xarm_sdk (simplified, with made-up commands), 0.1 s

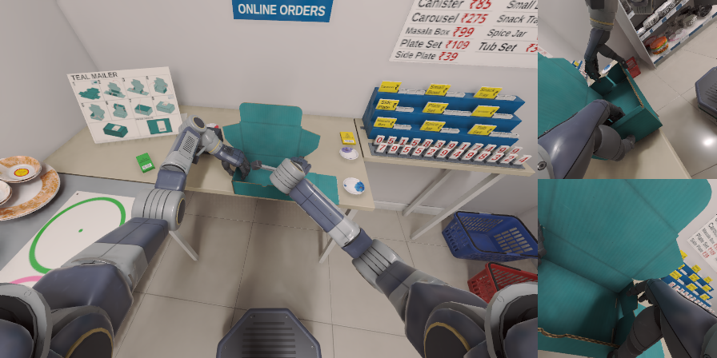R 569 -88 921, 17 -7 -98, 91 -36 19, 96, tips 14 -15 120, 21 98 126, 3 113 122, -12 101 122, -28 100 105. L 610 124 889, 0 -5 -100, 13 99 -5, 12, tips 16 -41 122, 21 -68 125, 4 -69 125, -13 -69 121, -27 -69 109. Base. Head 0 50. Camera 106 0 1470, 64 0 -77, 0 -100 0
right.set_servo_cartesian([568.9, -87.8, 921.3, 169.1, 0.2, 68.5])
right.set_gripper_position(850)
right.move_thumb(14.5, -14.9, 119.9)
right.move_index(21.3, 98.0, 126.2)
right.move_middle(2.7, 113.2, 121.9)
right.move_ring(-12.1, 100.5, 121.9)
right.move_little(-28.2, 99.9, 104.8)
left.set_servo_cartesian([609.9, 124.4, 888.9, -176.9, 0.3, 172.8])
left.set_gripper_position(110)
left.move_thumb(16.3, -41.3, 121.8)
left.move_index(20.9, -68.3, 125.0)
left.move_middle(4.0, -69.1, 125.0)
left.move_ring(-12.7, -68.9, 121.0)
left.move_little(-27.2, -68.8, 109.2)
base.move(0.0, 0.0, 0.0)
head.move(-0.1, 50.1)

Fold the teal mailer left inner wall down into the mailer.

right.set_servo_cartesian([568.5, -87.0, 912.7, 171.5, 0.2, 68.8])
right.set_gripper_position(799)
right.move_thumb(15.0, -13.8, 120.3)
right.move_middle(4.1, 106.5, 124.0)
right.move_ring(-12.2, 100.9, 122.0)
right.move_little(-28.2, 100.0, 105.0)
left.set_servo_cartesian([611.9, 125.5, 883.4, -177.0, 0.3, 172.9])
left.set_gripper_position(4)
left.move_thumb(16.4, -56.4, 115.4)
left.move_index(20.6, -56.0, 121.4)
left.move_middle(4.0, -61.7, 122.4)
left.move_ring(-11.7, -63.9, 120.0)
left.move_little(-27.2, -67.4, 109.2)
